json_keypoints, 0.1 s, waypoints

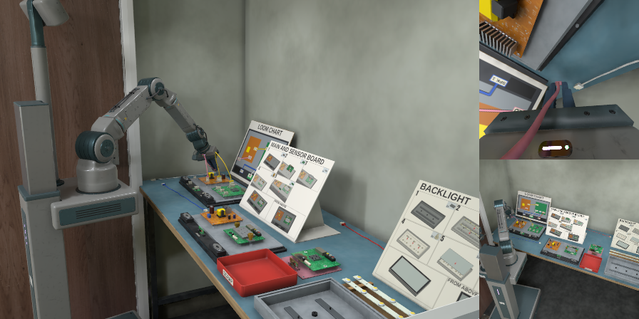R 723 257 869, 53 6 -85, -50 83 -25, 11. Base. Camera -392 -1655 1431, 54 81 -23, 83 -55 0
{"arm": {"points": [659.7, 249.7, 970.2, 731.2, 243.9, 872.7, 715.8, 269.6, 864.9]}, "base": [0.0, 0.0, 0.000]}

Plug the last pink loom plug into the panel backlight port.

{"arm": {"points": [631.8, 255.6, 997.9, 674.7, 234.4, 887.3, 659.6, 245.9, 881.1]}}
